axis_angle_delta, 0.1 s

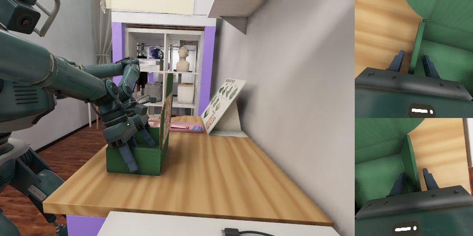R 463 -112 34, 42 -3 -91, -1 -100 2, 46. L 476 105 24, 55 5 -83, 2 -100 -5, 50. Base. Camera 590 -614 285, -3 97 -23, 100 4 5

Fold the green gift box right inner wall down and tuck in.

right position: -0.1 -0.5 -0.7; rotation: -0.05 -1.00 -0.03 8.0; gripper: 1.0
left position: 0.1 0.2 -0.9; rotation: 0.08 -0.98 -0.17 0.8
base: 0.0 0.0 0.0
